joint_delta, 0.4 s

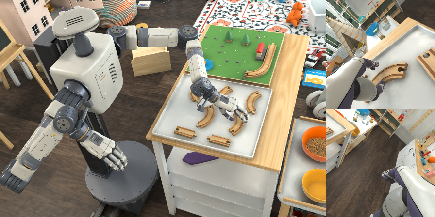R joints -29 80 73 132 92 -98 32, 356 -395 1073, 0 0 -100, 100 0 0, 96, tips 15 -12 123, 21 106 124, 4 106 125, -13 107 122, -28 104 102. L joints 79 29 -91 92 35 -73 76, 661 102 832, 14 8 -99, -99 -6 -15, 47, tips 18 -52 119, 22 -114 121, 4 -115 124, -10 -40 66, -22 -39 59. Torso joints 602. Base. Camera 920 -946 2069, -34 60 -72, 92 37 -13

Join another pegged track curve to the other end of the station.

L488498497494488508505501t500500500i500498500m500500500r500500499l500500500 B500500500
